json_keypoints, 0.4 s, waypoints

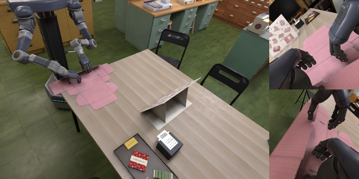R 564 -112 17, 0 0 -100, 19 98 0, 52, tips 16 14 124, 21 81 125, 4 80 125, -12 80 122, -27 82 109. L 541 11 65, 20 0 -98, -98 3 -20, 58, tips 16 -11 125, 21 -84 126, 4 -85 125, -12 -85 122, -27 -87 109. Base. Camera 1569 -466 992, -47 52 -71, 66 74 11
{"right": {"points": [563.5, -112.3, 137.0, 557.0, -147.2, 16.9, 570.5, -76.9, 17.1], "thumb": [15.6, 14.1, 124.0], "index": [21.1, 81.5, 125.1], "middle": [4.0, 79.8, 124.8], "ring": [-12.4, 80.2, 121.7], "little": [-27.3, 81.8, 109.1]}, "left": {"points": [517.2, 11.3, 182.3, 503.1, 12.0, 56.9, 579.5, 10.0, 72.6], "thumb": [16.5, -11.4, 124.6], "index": [20.9, -84.4, 125.8], "middle": [4.2, -84.5, 125.3], "ring": [-12.4, -85.0, 121.6], "little": [-27.2, -87.2, 109.1]}, "base": [0.0, 0.0, 0.000]}

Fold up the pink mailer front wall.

{"right": {"points": [562.2, -113.7, 126.0, 556.8, -140.4, 5.9, 567.5, -86.3, 6.1], "thumb": [15.5, 21.2, 124.1], "index": [21.2, 77.9, 125.1], "middle": [4.1, 78.3, 124.9], "ring": [-12.4, 80.0, 121.7], "little": [-27.2, 82.4, 109.2]}, "left": {"points": [521.4, 11.1, 164.9, 515.3, 11.2, 40.9, 577.0, 9.9, 53.9], "thumb": [17.2, -18.2, 124.1], "index": [20.9, -84.5, 125.8], "middle": [4.2, -84.6, 125.3], "ring": [-12.4, -84.9, 121.6], "little": [-27.2, -87.7, 109.1]}, "base": [0.5, -0.2, 0.000]}
